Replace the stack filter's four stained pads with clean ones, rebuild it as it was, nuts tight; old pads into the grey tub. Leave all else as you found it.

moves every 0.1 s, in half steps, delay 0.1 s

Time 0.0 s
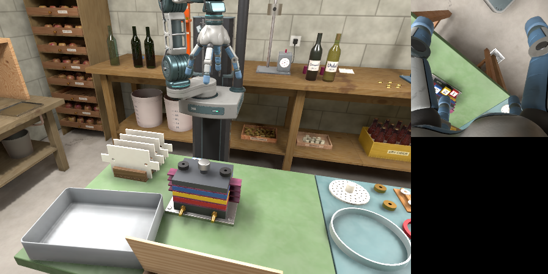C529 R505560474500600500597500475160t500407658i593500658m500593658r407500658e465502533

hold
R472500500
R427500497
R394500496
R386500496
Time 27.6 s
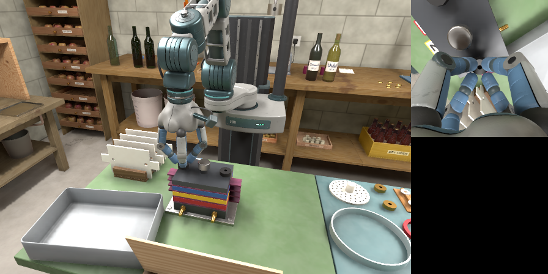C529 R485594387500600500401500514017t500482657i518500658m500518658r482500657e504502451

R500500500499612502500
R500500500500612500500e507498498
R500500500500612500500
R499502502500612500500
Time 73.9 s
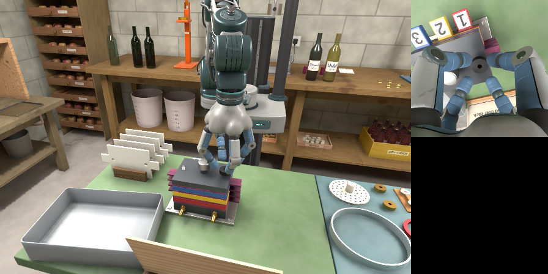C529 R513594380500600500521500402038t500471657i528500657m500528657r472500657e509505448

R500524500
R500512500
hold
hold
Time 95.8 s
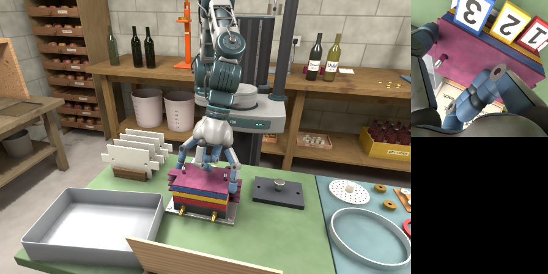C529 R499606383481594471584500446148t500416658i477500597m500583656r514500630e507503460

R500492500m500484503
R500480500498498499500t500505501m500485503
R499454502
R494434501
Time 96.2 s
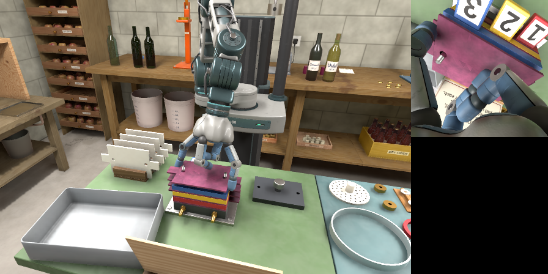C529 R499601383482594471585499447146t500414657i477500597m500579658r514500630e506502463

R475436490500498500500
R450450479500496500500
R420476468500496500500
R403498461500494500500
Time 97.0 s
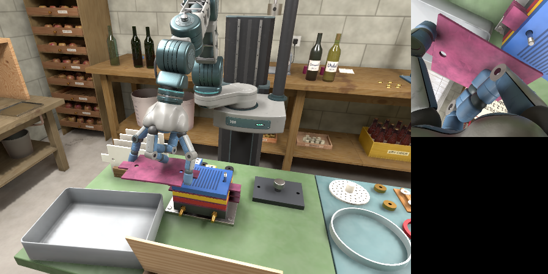C529 R467593370484594470589500454146t500414657i477500597m500579658r514500630e494507455

R395512457500494500500
R398516457497494500500
R404534459497494500500
R417556465499494502500
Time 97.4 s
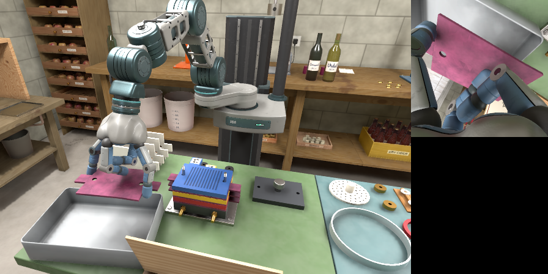C529 R445597361486594469591500458146t500414657i477500597m500579658r514500630e482517445

R447582477
R475600487
R492602494497500500500e481548482
R500594497
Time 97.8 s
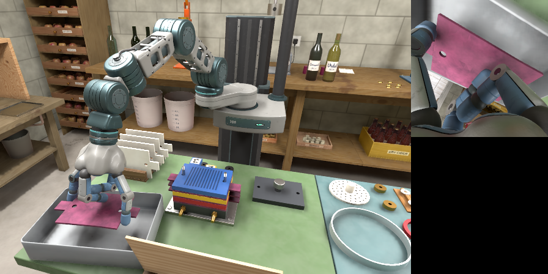C529 R437614358487594469592500460146t500414657i477500597m500579658r514500630e477526439

R503564500
R506534499
hold
hold
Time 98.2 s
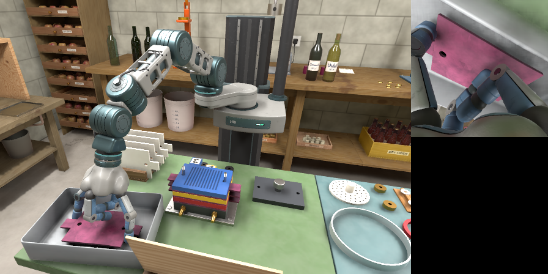C529 R437626358486594468592500460146t500414657i477500597m500579658r514500630e475533436

R500500500
hold
Rt500497501m500500502
Rt500502504m500495503
Rt500508506m500494504
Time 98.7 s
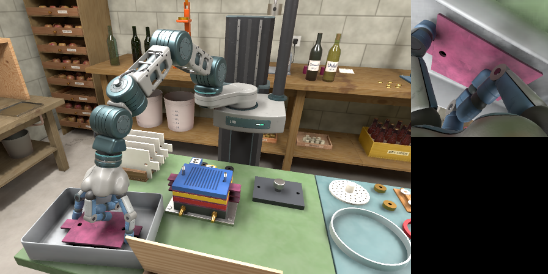C529 R437626358486594468591500460149t500411658i477500597m500579659r514500630e475533436

Rt500506505
Rt500497500m500495503
Rt500488495m500499502
Rt500485492m500505500
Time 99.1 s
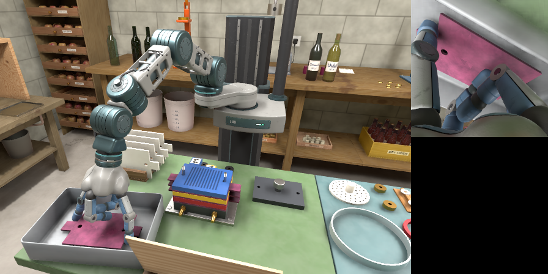C529 R437626358486594468592500460151t500408660i477500597m500579662r514500630e475533437

Rt500495496m500518494
Rt500502500
Rm500513494
Rt500503501m500502498
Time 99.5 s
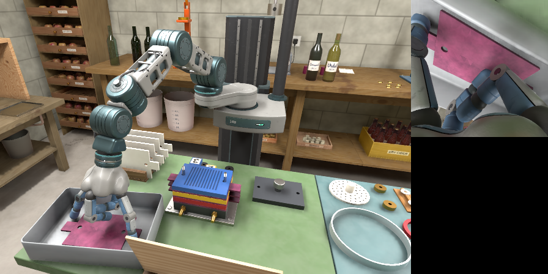C529 R437626358487594468591499460160t500404656i477500597m500594657r514500630e475533437

Rt500502501m500497501
Rm500496502
R500494500
R500464500m500498501
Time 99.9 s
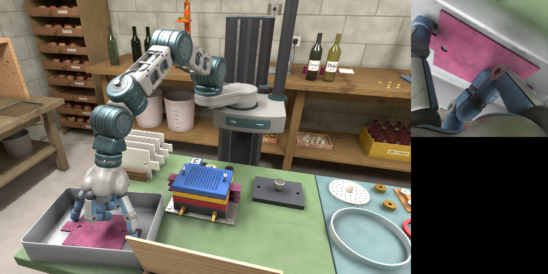C529 R437625358486594468591500460160t500406657i477500597m500592657r514500630e475533437

R500430500
R502402501
R505392504
R524396512500498500500
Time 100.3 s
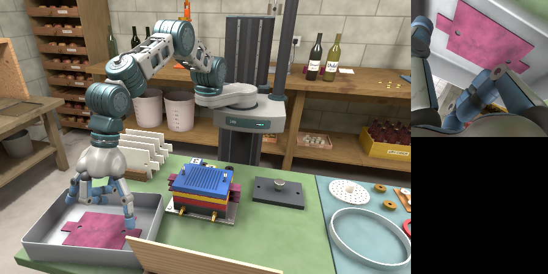C529 R437607358486594468591500460160t500406657i477500597m500592658r514500630e477524441

R547410521500496500500
R574438533500494500500
R593468541503492500500
R602486546503490500500e542456553
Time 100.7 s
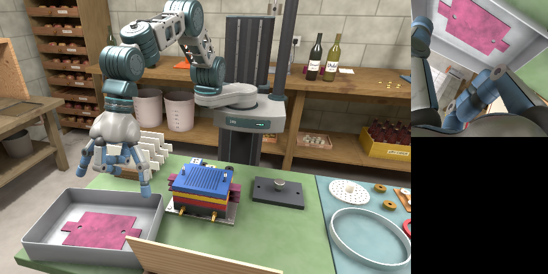C529 R452593364487594467593500463160t500406657i477500597m500592658r514500630e486512450

R605494546501490498500e539464553
R604496547501492498500
R602498546501492498500
R605498546501492498500
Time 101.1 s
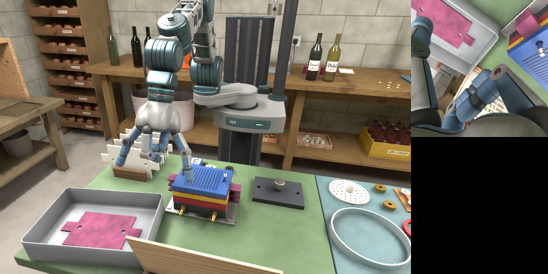C529 R472592373489594467595500469160t500406657i477500597m500592658r514500630e492506459

R602498546501492498500
R602506543501490498500
R592520540503492500500
R559550526502494501500
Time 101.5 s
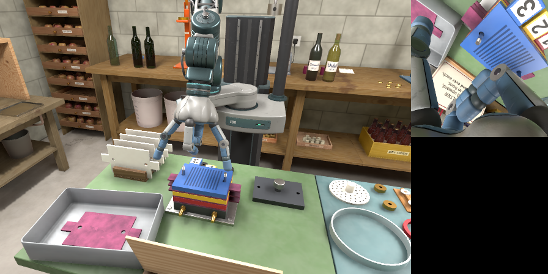C529 R496593384491594466597500475160t500406657i477500597m500592658r514500630e501500470

R528574510
R506568502
R502542501
R499518502
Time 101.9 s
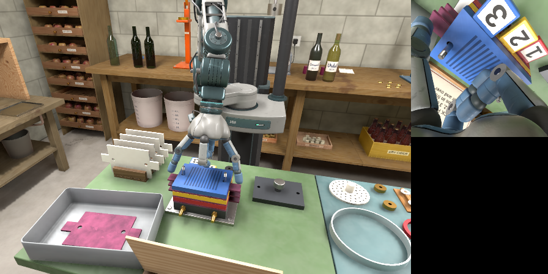C529 R499606385491594466597500477160t500406657i477500597m500592658r514500630e503502464

hold
hold
hold
Rt500505500m500500499
Rm500499499
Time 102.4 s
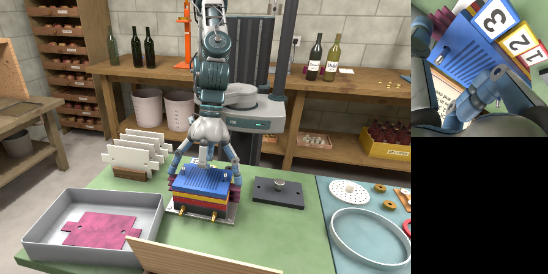C529 R499607385492594466597500477160t500407657i477500597m500591658r514500630e503502464

Rt500506500m500499499
Rt500509500m500496500
Rt500510500m500495500
Rt500509500m500494501
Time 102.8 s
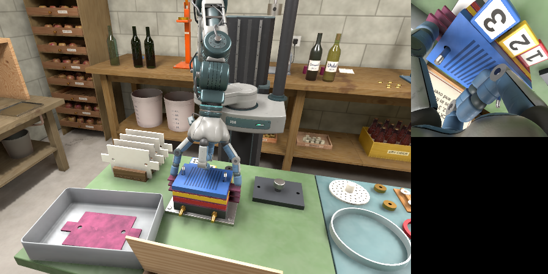C529 R499607385492594466597500477150t500418658i477500597m500588657r514500630e503502464

Rm500494501
Rt500503500m500494500
Rt500504500m500494500
R503500500t500504500m500494500
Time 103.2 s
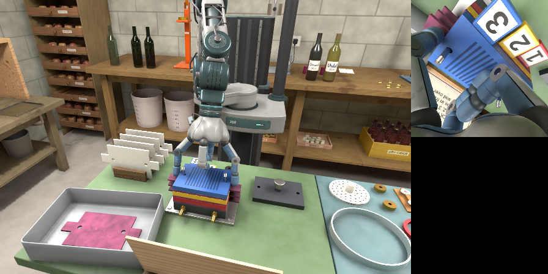C529 R499607385492594466597500477139t500423657i477500597m500581657r514500630e503502464

Rt500505500m500493500
Rm500491500
R500496500t500506501m500490501
R500476500t500507502m500487501
R500452500m500483502
R502434501t500508503m500482502
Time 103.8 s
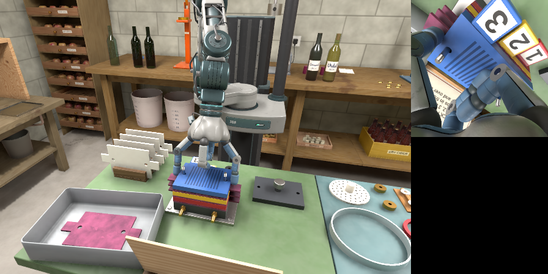C529 R499605385492594466597500477138t500422657i477500597m500579657r514500630e503502465

R505428497501500498500
R532440480
R562462460
R586484447
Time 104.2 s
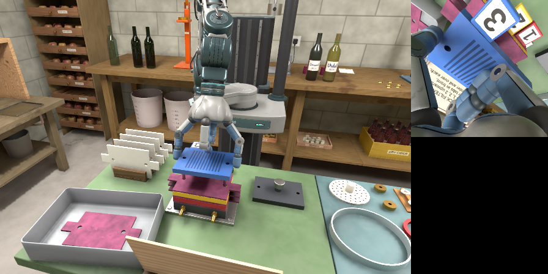C529 R504590382492594467597499477137t500421658i477500597m500577657r514500630e505499468

R594498443
R597504440
R597504440e551524436
R597504440
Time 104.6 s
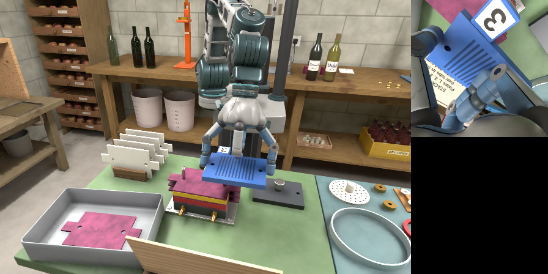C529 R524590369492594467597500477137t500421658i477500597m500577657r514500630e516503454

R594508443
R585532448
R569560458
R536586475
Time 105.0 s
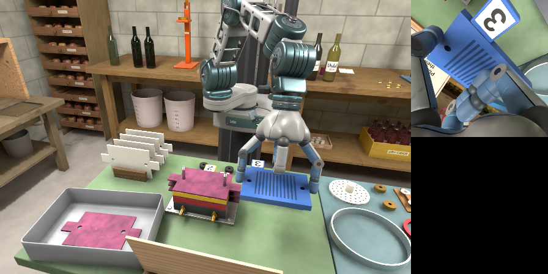C529 R543595358492594467597500477137t500421658i477500597m500577657r514500630e528510441

R512602492
R499612502
R497608503
R497584503
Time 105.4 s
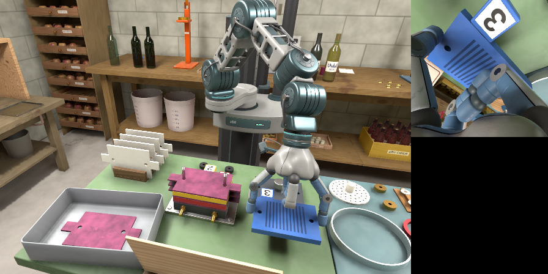C529 R546617355492594467597500477137t500421658i477500597m500577657r514500630e532518433

R499552502
R499522502
hold
hold
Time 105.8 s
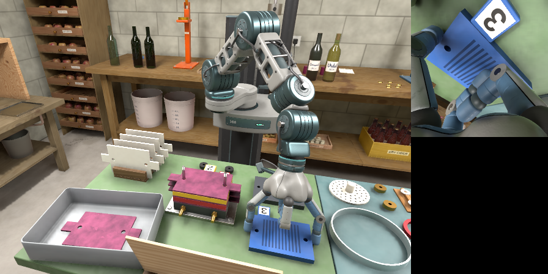C529 R546627355492594467597500477137t500421658i477500597m500577657r514500630e533521430

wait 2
Rt500496501m500501502
Rt500500503m500494504
Rt500505505
Rt500506505m500493504
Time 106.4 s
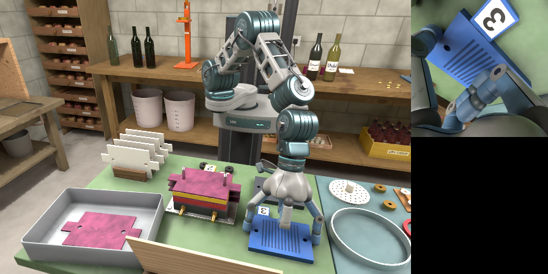C529 R546627356492594467597500477140t500418660i477500597m500577659r514500630e533521430

Rt500501503m500494503
Rt500490498m500497503
Rt500479491m500503501
Rt500489494m500515496
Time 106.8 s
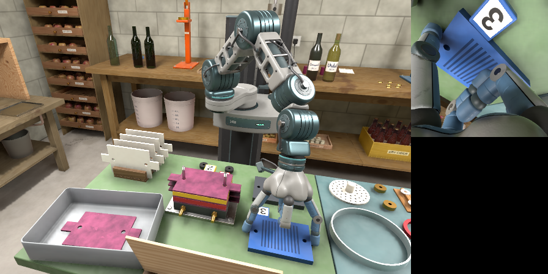C529 R546626355492594467597500477144t500413661i477500597m500576662r514500630e533521430

R497504500t500497497m500519494
R500502500t500504501m500518493
Rt500502501m500509497
Rm500502500
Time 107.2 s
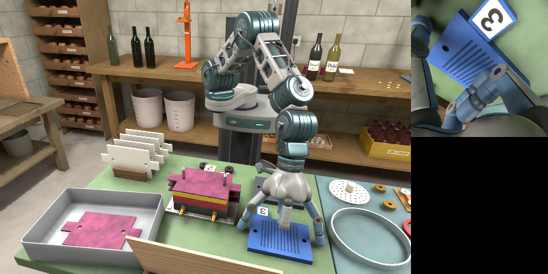C529 R546627356492594467597500477160t500405657i477500597m500593657r514500630e533521430

R500496500t500499500m500498501
R500474500e493494512
R500444500m500498501
R500414500
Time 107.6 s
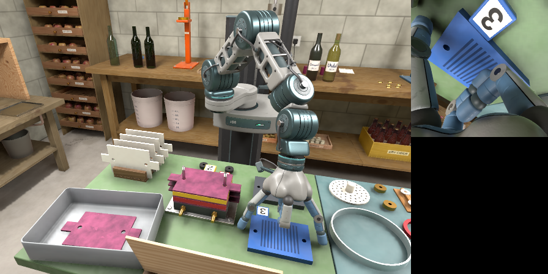C529 R546623356492594467597500477160t500405657i477500597m500594657r514500630e531519433

R500396500
R495390503500502500500
R481394510500504500500
R455416525500510500500
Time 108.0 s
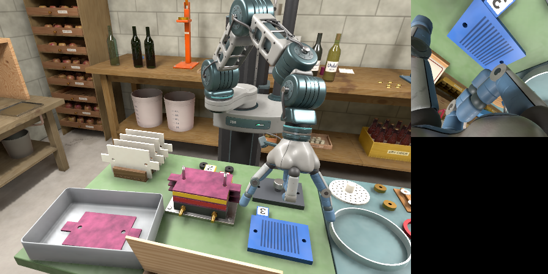C529 R545601356492594466597499476160t500405657i477500597m500594658r514500630e528510441

R428444539502514501500
R411472551502518501500
R404492556500520500500
R403500557500520500500
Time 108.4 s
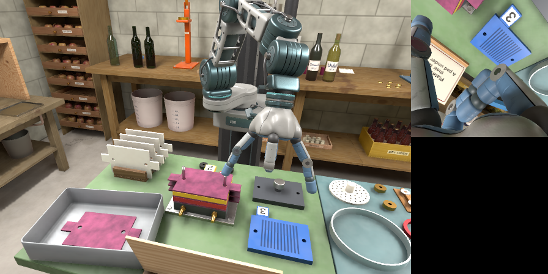C529 R532591364489594467595500467160t500405657i477500597m500594658r514500630e521505450

R401500556502520501500
R403502557503520500500
R407508555501520498500
R425532544500516500500
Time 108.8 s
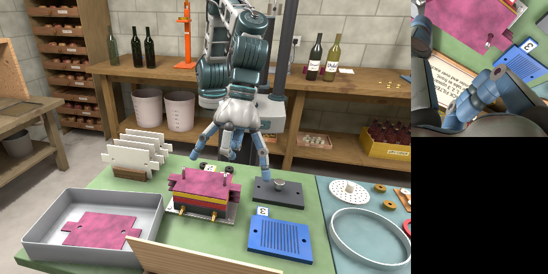C529 R509591378484594469588499452160t500405657i477500597m500594658r514500630e509500463

R450560529502510501500
R476578514e491518477
R492578504500502500500
R499556502
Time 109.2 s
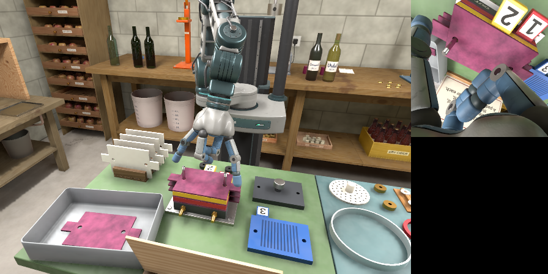C529 R499604383482594471584500446160t500405657i477500597m500594658r514500630e507503460

R503532500
R500512500
R499504502
hold
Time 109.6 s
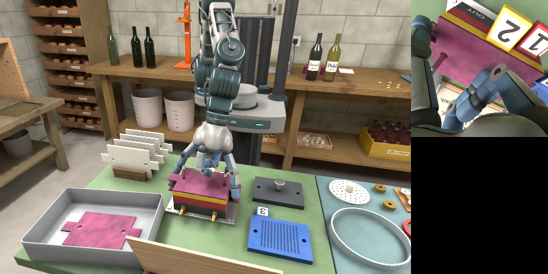C529 R499610383482594471584499446160t500405657i477500597m500594658r514500630e507504458

hold
Rt500503499m500502498
hold
Rt500505500
Rt500509501m500498500
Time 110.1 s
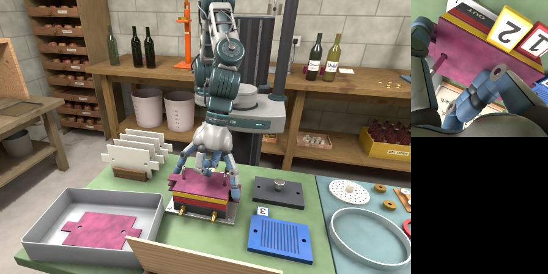C529 R499610383482594471584499446160t500408657i477500597m500595656r514500630e507504458

Rm500496500
hold
Rt500502500m500495501
Rt500503500m500494501
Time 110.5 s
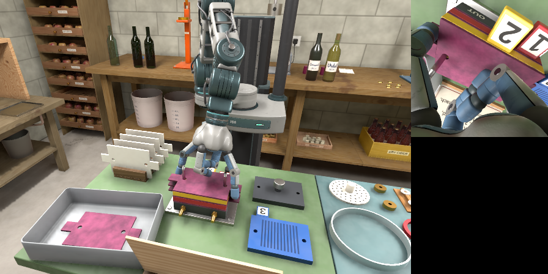C529 R499610383482594471584499446156t500416658i477500597m500591656r514500630e507504458

Rt500503499m500493501
Rt500503499m500494501
Rt500503500m500494500
Rt500502501m500493500
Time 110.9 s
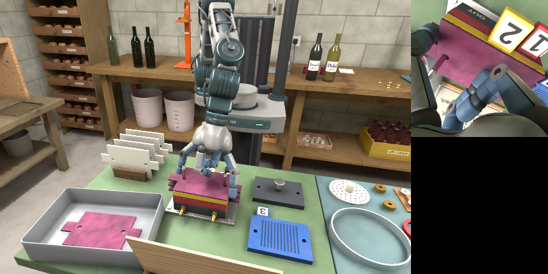C529 R499611383482594471584499446149t500417656i477500597m500585657r514500630e507504458

R501496498t500502502m500493501
R501484498t500502503m500490501
R500466500t500503503m500487502
R499446502t500504503m500486503
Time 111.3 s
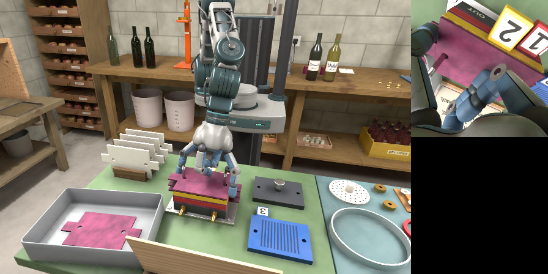C529 R499608383482594471584499446147t500416658i477500597m500582657r514500630e507503460

R497430500502498501500t500506502m500486503
R487424494
R471432489500498500500
R440462476500496500500
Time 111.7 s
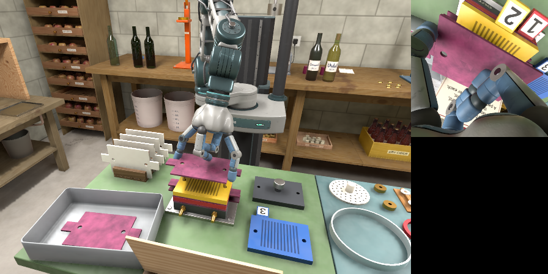C529 R497593382482594471585500447146t500414658i477500597m500580658r514500630e505500466

R410492461500494500500
R396510456500494500500
R394512456500494500500
R395510457500494500500
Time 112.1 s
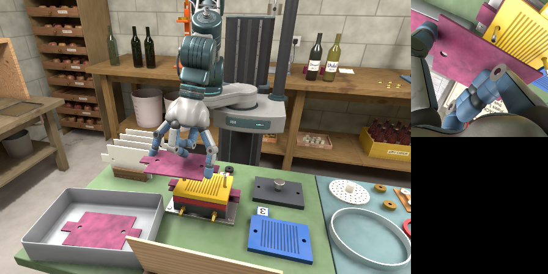C529 R481591376483594471587500450146t500414658i477500597m500580658r514500630e500503461

R395510457497494500500
R395510457497494500500
R395512457499492502500
R400524458499492502500
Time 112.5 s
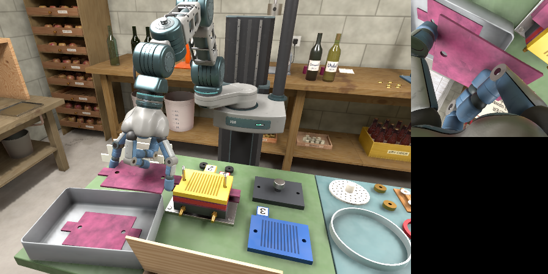C529 R456594366485594470589500455146t500414658i477500597m500580658r514500630e487512449

R407542462497494500500
R431568471497496500500e453564463
R457594480e465562471
R482608490
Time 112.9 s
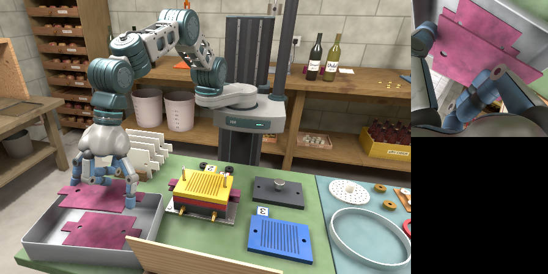C529 R438605359487594469591500459146t500414658i477500597m500580658r514500630e477526440

R498604496
R503578500
R504544501
R504518501
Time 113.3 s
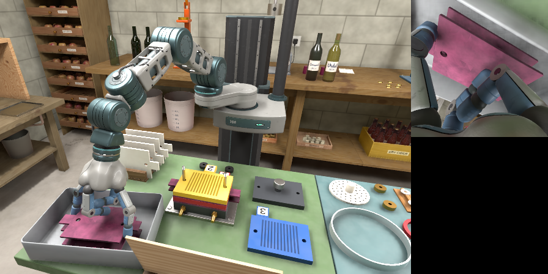C529 R437624358486594469591500459146t500414658i477500597m500580658r514500630e475533437

hold
hold
hold
R500500500t500498500m500500502
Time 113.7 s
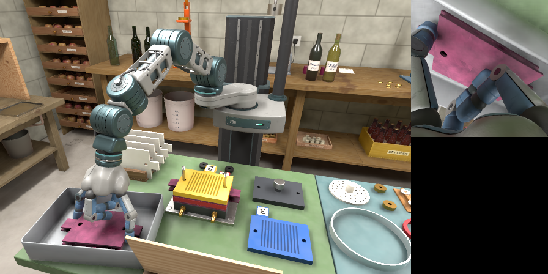C529 R437625358486594469591500459146t500414658i477500597m500580658r514500630e475533437

Rt500501503m500495503
Rt500507505m500494504
hold
Rt500501502m500495503
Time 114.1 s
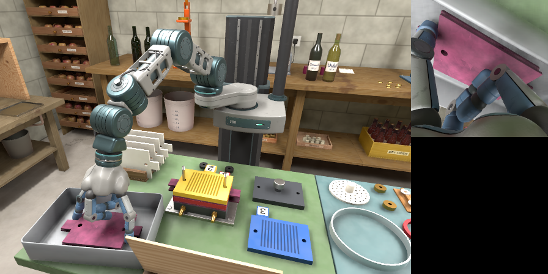C529 R437625358486594468591500459147t500415661i477500597m500581660r514500630e475533437

Rt500493498m500499502
Rt500488495m500503500
Rt500495496m500511496
Rm500511496
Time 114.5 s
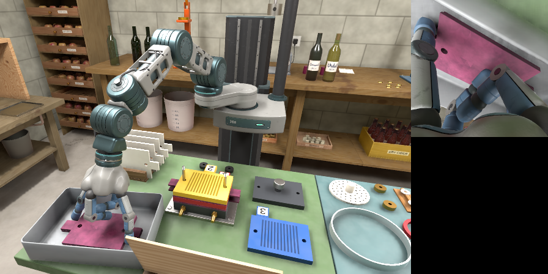C529 R437625358486594468591500459159t500405658i477500597m500584660r514500630e475533437

hold
Rm500503499
hold
R500492500
R500454500
